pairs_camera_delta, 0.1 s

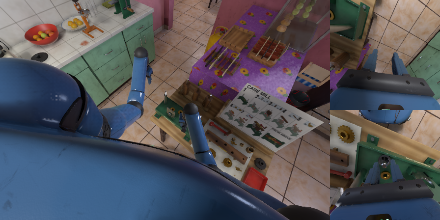R 137 100 845, 0 45 89, -99 -14 7, 32. L -132 -209 871, 0 45 89, -91 -37 18, 42. Base. Camera 1697, 0 -45 -89

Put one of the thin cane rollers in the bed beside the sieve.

R: position x=+2 y=-8 z=-22 rotation rx=+0.2 ry=+0.0 rz=+0.0 | L: position x=+53 y=+6 z=-7 rotation rx=+0.4 ry=+0.1 rz=+0.0 | base forward=+0 left=+0 turn_left=+0.0
